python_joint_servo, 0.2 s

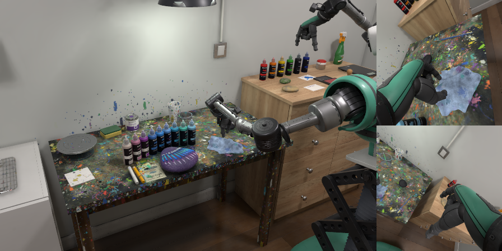R joints 127 8 -65 88 79 -112 76, 426 69 482, 0 1 -100, 100 1 0, 66, tips 15 -10 124, 15 97 126, 6 44 75, -10 40 67, -22 39 60. L joints 43 64 -29 79 99 -73 -59, 529 394 80, -1 0 -100, -54 84 0, 17, tips 15 -24 124, 16 -69 126, 6 -43 74, -10 -40 66, -21 -39 59. Torso joints 208. Camera -598 1181 812, 79 -41 -45, -46 -89 0
right.servo_j([2.213, 0.143, -1.137, 1.541, 1.379, -1.959, 1.322])
right.gripper.move(0.066)
right.move_thumb(0.015, -0.010, 0.124)
right.move_index(0.015, 0.097, 0.126)
right.move_middle(0.006, 0.044, 0.075)
right.move_ring(-0.010, 0.040, 0.067)
right.move_little(-0.022, 0.039, 0.060)
left.servo_j([0.752, 1.118, -0.504, 1.387, 1.725, -1.267, -1.029])
left.gripper.move(0.017)
left.move_thumb(0.015, -0.024, 0.124)
left.move_index(0.016, -0.069, 0.126)
left.move_middle(0.006, -0.043, 0.074)
left.move_ring(-0.010, -0.040, 0.066)
left.move_little(-0.021, -0.039, 0.059)
torso.move(0.208)

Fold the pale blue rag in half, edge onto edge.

right.servo_j([2.227, 0.165, -1.257, 1.608, 1.430, -1.799, 1.406])
right.gripper.move(0.048)
right.move_thumb(0.015, 0.003, 0.125)
right.move_index(0.015, 0.085, 0.126)
right.move_middle(0.007, 0.044, 0.075)
right.move_ring(-0.010, 0.040, 0.066)
right.move_little(-0.021, 0.039, 0.059)
left.servo_j([0.763, 1.105, -0.503, 1.349, 1.732, -1.283, -1.074])
left.gripper.move(0.016)
left.move_thumb(0.015, -0.025, 0.124)
left.move_middle(0.006, -0.044, 0.074)
torso.move(0.209)
